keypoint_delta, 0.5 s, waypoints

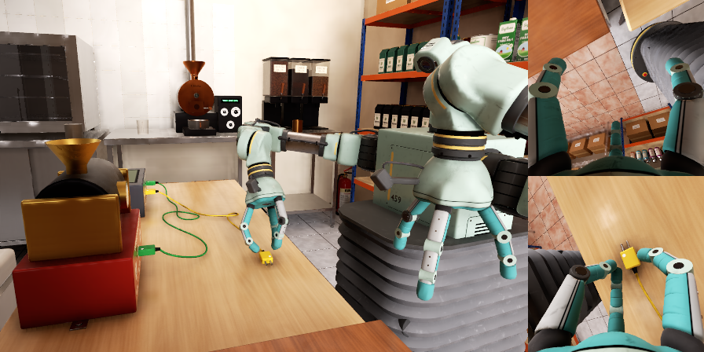R 27 321 745, 20 85 -49, -67 49 57, 23, tips 0 -8 146, 37 21 147, -6 5 146. L 246 222 450, 0 100 0, -36 0 93, 142, tips 0 82 147, 71 -41 147, -71 -41 147. Base. Camera 1209, 0 22 98, 100 -1 0

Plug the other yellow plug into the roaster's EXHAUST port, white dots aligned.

R512519505473494483484491482t500501500i500500500m500499499 L500500500 B500500500
